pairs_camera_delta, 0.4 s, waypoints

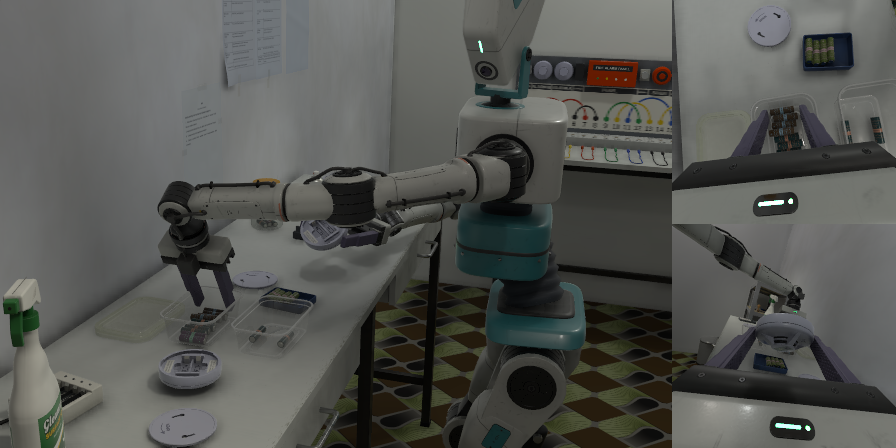R -23 17 1687, -58 9 -81, -78 -35 52, 102. L -239 151 1530, 13 72 68, 95 11 -30, 57. Base. Camera 648, 2 -95 -30

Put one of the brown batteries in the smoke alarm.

R: grip=-10 | L: position x=+1 y=+11 z=+3 rotation rx=+0.0 ry=+0.0 rz=+0.1 | base forward=+0 left=+0 turn_left=+0.0
